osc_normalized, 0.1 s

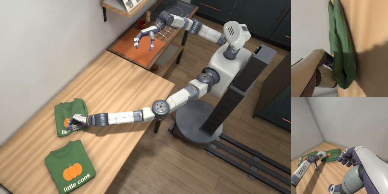R 444 370 1113, -43 70 -57, 79 59 13, 62, tips 15 8 124, 21 86 125, 4 85 125, -13 86 122, -28 88 109. L 493 925 820, 20 76 -62, -98 19 -8, 0, tips 16 -39 125, 19 -55 125, 7 -53 127, -12 -47 122, -28 -49 110. Base. Camera -100 1078 1917, 32 -46 -83, -76 -65 7

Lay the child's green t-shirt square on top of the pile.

[0.000, 0.000, 0.000, 0.000, 0.000, 0.000, -0.31, 0.000, 0.000, 0.000, 0.000, 0.000, 0.000, 0.000, 0.000, 0.000, 0.000, 0.000, 0.000, 0.000, 0.000, 0.000, 0.000, 0.000, 0.007, 0.012, 0.008, 0.000, 1.00, 0.000, 0.000, 0.000, 0.000, 0.000, 0.000, 0.000, 0.000, 0.000, 0.000, 0.000, 0.000, 0.000, 0.000, 0.000, 0.000, 0.000, 0.000]
